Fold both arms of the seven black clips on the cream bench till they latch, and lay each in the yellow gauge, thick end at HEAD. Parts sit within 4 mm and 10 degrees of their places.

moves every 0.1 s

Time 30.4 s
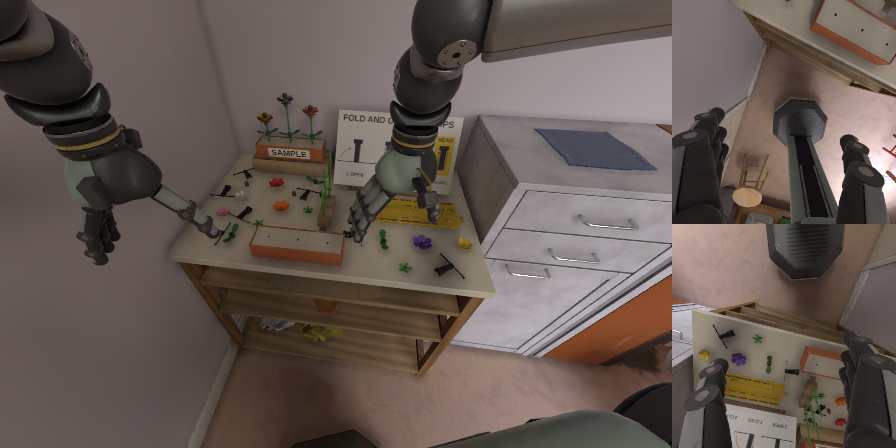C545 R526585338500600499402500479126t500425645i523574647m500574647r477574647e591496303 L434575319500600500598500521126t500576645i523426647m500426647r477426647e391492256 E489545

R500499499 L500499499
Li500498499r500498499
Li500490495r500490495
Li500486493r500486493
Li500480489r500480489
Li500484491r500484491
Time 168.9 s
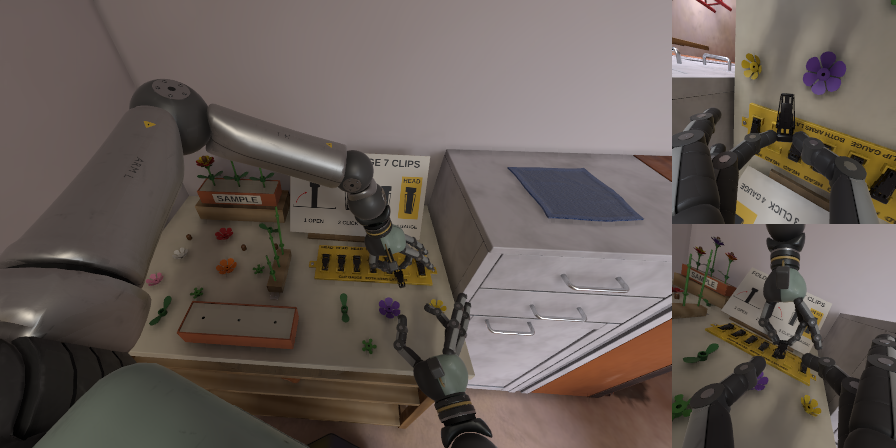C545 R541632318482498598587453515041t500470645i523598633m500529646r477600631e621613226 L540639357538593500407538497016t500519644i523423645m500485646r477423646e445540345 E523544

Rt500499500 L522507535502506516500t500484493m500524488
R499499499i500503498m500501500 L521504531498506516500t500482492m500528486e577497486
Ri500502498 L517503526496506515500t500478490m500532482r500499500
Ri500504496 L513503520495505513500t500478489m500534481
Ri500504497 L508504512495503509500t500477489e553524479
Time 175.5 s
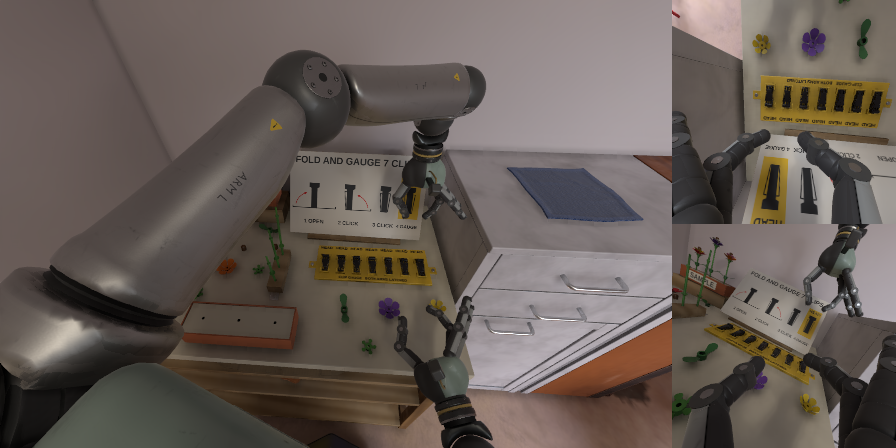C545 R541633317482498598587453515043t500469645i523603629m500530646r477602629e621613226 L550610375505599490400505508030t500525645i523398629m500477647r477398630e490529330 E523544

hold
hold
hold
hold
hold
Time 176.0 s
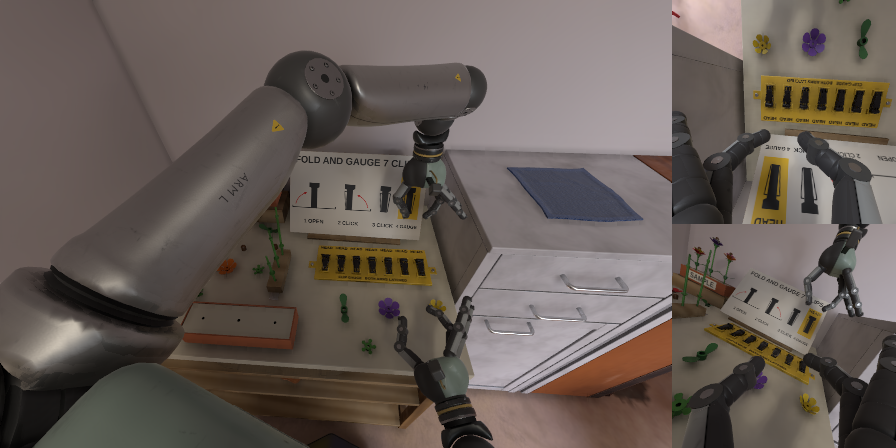C545 R541633317482498598587454515043t500469645i523603629m500530646r477602629e620613226 L550610375504599490400505508030t500525645i523398629m500477647r477398630e491529330 E523544

hold
hold
hold
hold
hold
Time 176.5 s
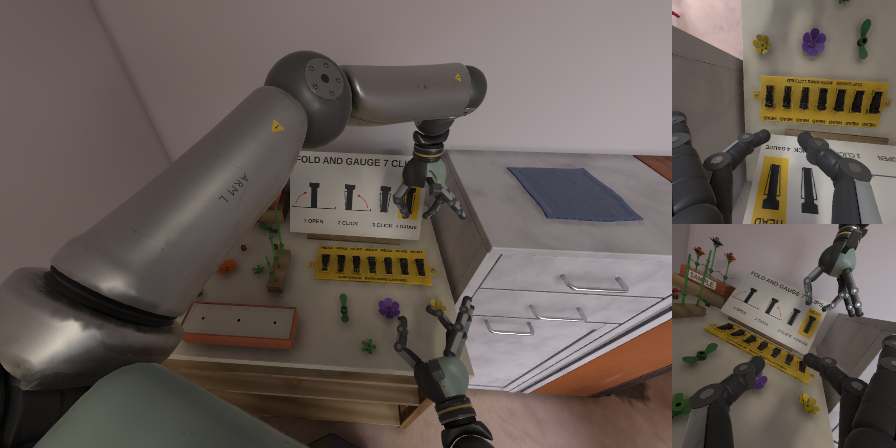C545 R541633317482498598587454515043t500469645i523603629m500530646r477602629e620613226 L550610375504599490400505508030t500525645i523398629m500477647r477398630e491529330 E523544

done
